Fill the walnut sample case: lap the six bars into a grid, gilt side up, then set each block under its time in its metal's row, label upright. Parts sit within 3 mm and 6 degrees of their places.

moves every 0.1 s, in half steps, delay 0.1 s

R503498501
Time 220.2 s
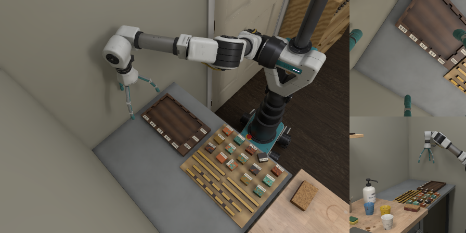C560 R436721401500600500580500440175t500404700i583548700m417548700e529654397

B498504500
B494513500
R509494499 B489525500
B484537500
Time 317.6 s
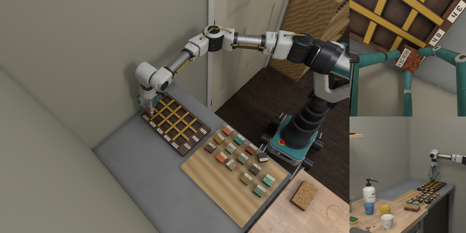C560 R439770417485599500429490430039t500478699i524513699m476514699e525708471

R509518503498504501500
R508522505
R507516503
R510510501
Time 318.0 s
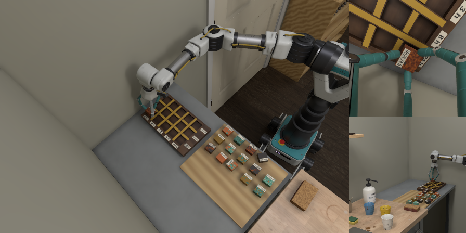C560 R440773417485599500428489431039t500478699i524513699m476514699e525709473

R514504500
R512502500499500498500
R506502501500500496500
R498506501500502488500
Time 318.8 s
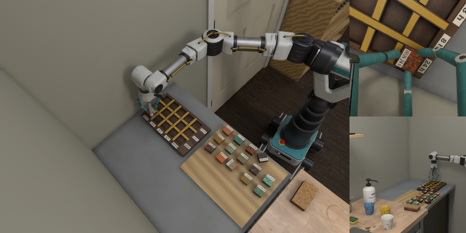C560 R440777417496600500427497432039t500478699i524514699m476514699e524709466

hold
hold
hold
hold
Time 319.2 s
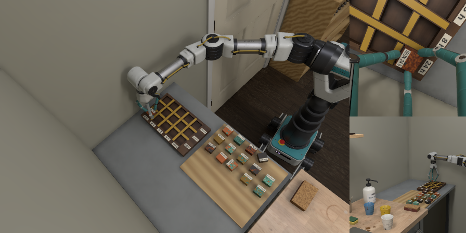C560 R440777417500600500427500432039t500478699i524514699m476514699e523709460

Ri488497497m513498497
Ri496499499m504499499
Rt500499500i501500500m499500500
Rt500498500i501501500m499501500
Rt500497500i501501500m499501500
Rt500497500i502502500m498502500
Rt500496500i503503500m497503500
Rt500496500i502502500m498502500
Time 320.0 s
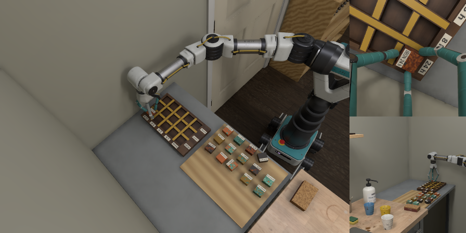C560 R440777417500600500427500432046t500474699i527515699m473516699e523709460

Rt500495500m499500500
Ri500499500m501499500
R504496500t500498500
R502494496t500499501
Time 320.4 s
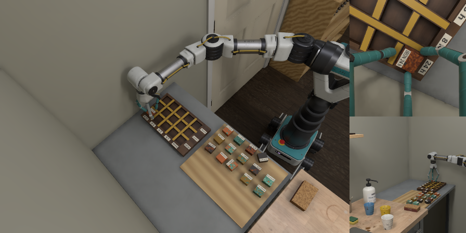C560 R440777417500600500427500432051t500469699i528516699m472516699e523709460

R500490493
R508470490
R523452485
R561448472
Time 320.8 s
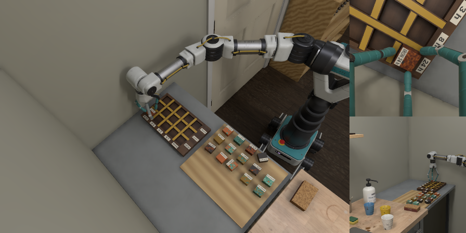C560 R439775416500600500427500432051t500468700i528516699m472516699e523709458

R596458461e509492568
R625474450e513498579
R646486441499498498500
R656492435
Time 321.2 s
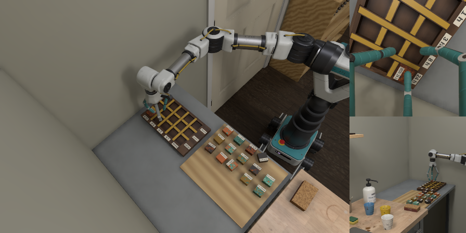C560 R455769409499600500427499432051t500468700i528516699m472516699e525707469

R659496433
R658498431
R659498433e502500511
R661498432501498497500e500496500
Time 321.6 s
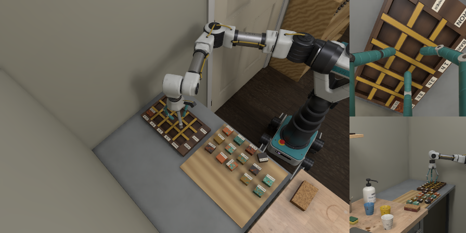C560 R481769397499600500428499431051t500468700i528516699m472516699e526708477

R659498433e497494488
R659498433e495492477
R658498431
R658496431499498498500
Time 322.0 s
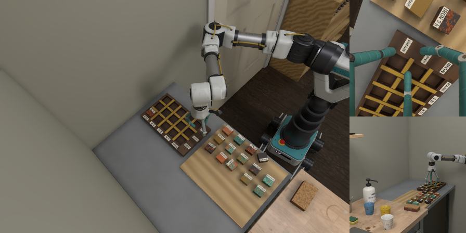C560 R507769385499600500428499430051t500468700i528516699m472516699e526707476

R659498433
R657498434
R657498434e492482422
R653498434
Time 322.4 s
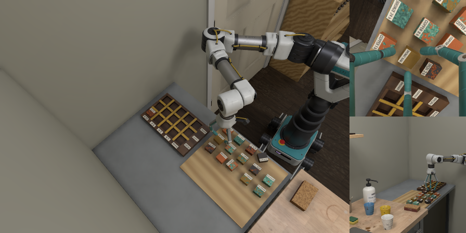C560 R533769373499600500429499430051t500468700i528516699m472516699e524706466

R646498439499498498500
R627498449
R603500460
R568498473
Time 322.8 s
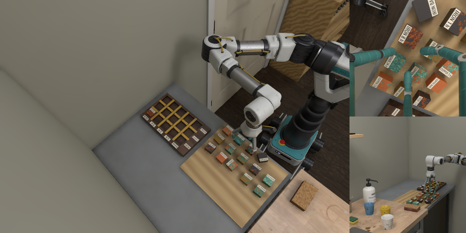C560 R557769363499600500429499429051t500468700i528516699m472516699e524702449

R538498485
hold
hold
hold
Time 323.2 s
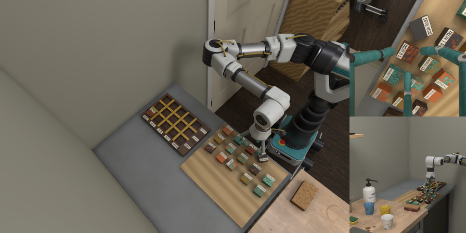C560 R563769360499600500429499429051t500468700i528516699m472516699e524702443

hold
hold
R501498502
hold
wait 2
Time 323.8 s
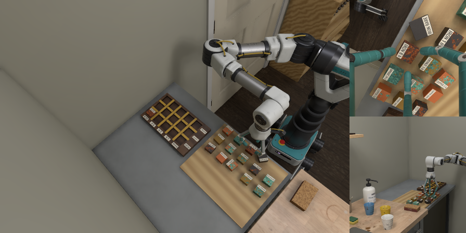C560 R563769360500600500429500429051t500468700i528516699m472516699e524702443

R503502501t500499500i500501500m499500500
R503520501t500498500i501501500m498501500
R503540501
R503544501e497516507
R503538501e499514503
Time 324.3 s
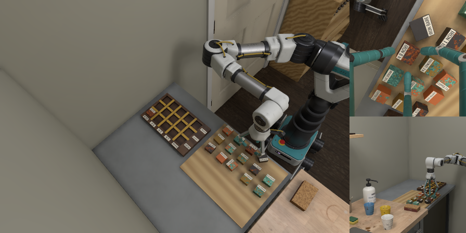C560 R563772360500600500429499429054t500466700i529517699m471517699e524703443

R503526501500500500500
R503518501
R503512501
hold
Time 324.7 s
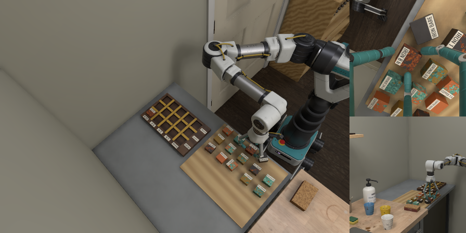C560 R563778360500600500429500429055t500466700i529517699m471517699e524705443

hold
hold
Rt500503500i498499500m502499500
Rt500509500i493496500m507496500
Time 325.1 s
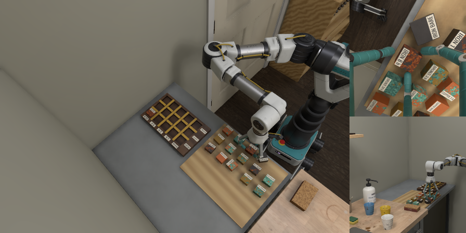C560 R563779360500600500429500429055t500466700i529517699m471517699e524706443

Rt500501500i499499500m501499500
Rt500505499i493496499m507496499
Rt500508497i488493497m512493497
Rt500512497i486492496m514492496
